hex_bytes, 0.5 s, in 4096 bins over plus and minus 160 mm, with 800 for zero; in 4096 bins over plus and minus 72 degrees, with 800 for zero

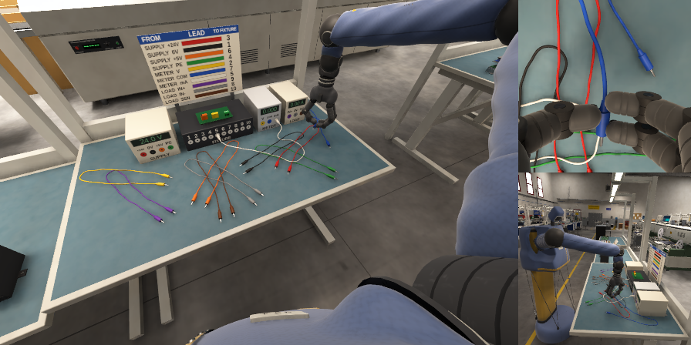R 259 532 766, 0 100 -7, 84 -4 -54, 3, tips 0 -15 159, 15 10 160, -15 12 161. Base. Head -15 48. Camera 645, 0 75 67, 100 0 0

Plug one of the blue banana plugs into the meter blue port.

61453B79C8EC816CCAFFF800800800800800800800800800800800800800800
